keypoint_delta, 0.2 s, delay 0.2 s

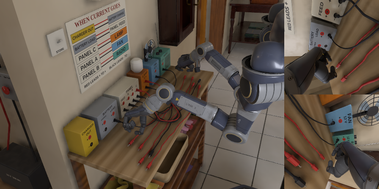R 202 714 1396, 16 84 52, -96 0 29, 8, tips 18 30 107, 18 64 107, 6 43 74, -10 40 66, -22 39 59. L -96 715 850, -28 84 -47, 85 0 -53, 9, tips 18 -30 106, 18 -64 107, 7 -44 74, -10 -40 66, -21 -39 60. Base. Camera 757, -4 52 85, 100 7 0

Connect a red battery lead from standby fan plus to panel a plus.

R501509506496500500505500498t500500500i500500500m500500499r500500500l501500499 L499505498496499502504499497t501500500i500500500m500500500r500500500l500500500 B500500500
